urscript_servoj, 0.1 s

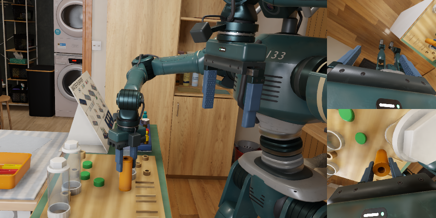R joints 73 53 -92 114 -107 80 -45, 395 -209 86, 0 0 -100, -95 -32 0, 40. L joints 140 50 -115 116 123 -90 59, 362 207 374, 0 0 -100, 0 -100 0, 110. Torso joints 478. Base. Camera 713 658 515, -43 -87 -25, -90 43 7
servoj([1.2669, 0.9176, -1.6050, 1.9943, -1.8595, 1.4019, -0.7871]) # right
rq_move(163) # right
servoj([2.4366, 0.8779, -2.0150, 2.0318, 2.1494, -1.5780, 1.0347]) # left
rq_move(0) # left
set_torso([0.478])
set_base([0.000, 0.000, 0.0000])

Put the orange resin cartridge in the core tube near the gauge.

servoj([1.2728, 0.9195, -1.6011, 1.9989, -1.8529, 1.4089, -0.7864]) # right
rq_move(177) # right
set_base([0.000, 0.000, 0.0002])
